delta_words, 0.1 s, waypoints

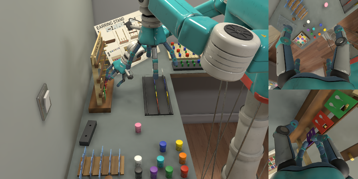R -150 709 1230, -66 75 1, -75 -66 10, 56, tips 0 -58 123, 1 0 118, 0 11 124, -30 0 123. L 43 384 747, 0 100 0, -9 0 100, 126, tips 0 73 123, 73 0 123, 0 -73 123, -73 0 123. Base. Camera 812, -2 54 84, 100 3 0

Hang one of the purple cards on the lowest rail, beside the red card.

R right 1 up 1 tipaway 1 close 14t500500500i502500501m500494498r500500500 L right 0 cw 1 B500500500
